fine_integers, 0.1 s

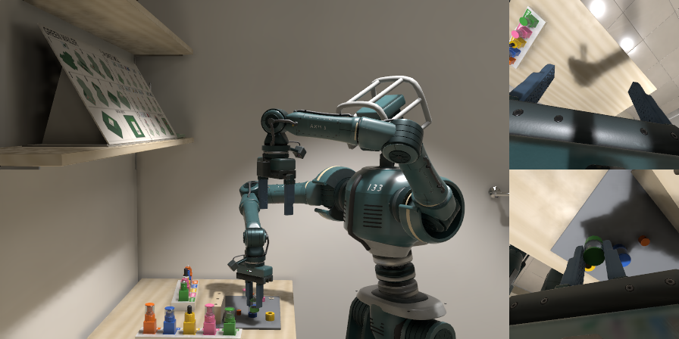R 346 -239 931, 0 0 -100, 39 -92 0, 27. L 488 130 1289, 0 0 -100, 0 100 0, 110. Base. Camera 1217 1366 1485, -48 -88 -7, -88 48 0
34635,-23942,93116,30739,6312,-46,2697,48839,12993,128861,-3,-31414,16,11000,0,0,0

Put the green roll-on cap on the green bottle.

36126,-27027,94700,29768,9913,-39,0,48834,12959,128869,-3,-31415,7,11000,-7,8,0
